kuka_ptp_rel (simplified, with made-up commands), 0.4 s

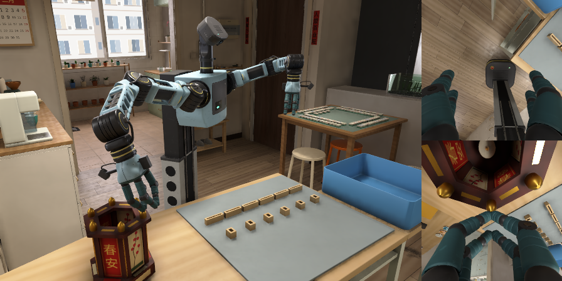R joints 50 118 -80 57 -40 73 11, 192 -754 214, 36 6 -93, -20 98 -1, 0, tips 18 -6 131, 19 5 130, -19 6 131, -19 -5 131. L joints 108 41 -90 106 -73 98 -24, 430 131 290, 0 0 -100, 0 -100 0, 112, tips 19 66 131, 19 -66 131, -19 -66 131, -19 66 131. Torso joints 754. Base. Camera 606 -1351 620, -35 88 -32, 93 37 -1

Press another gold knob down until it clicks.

R: PTP_REL {A1 -2.13, A2 1.65, A3 1.82, A4 -0.08, A5 0.58, A6 -1.55, A7 7.64}
R: SET_thumb({thumb_x 0.2, thumb_y 2.7, thumb_z -0.6})
R: SET_index({index_x 0.0, index_y -2.4, index_z -0.5})
R: SET_middle({middle_x 0.0, middle_y -1.5, middle_z -0.5})
L: PTP_REL {A1 -0.06, A2 0.33, A3 -0.01, A4 0.31, A5 -0.06, A6 -0.09, A7 -0.03}
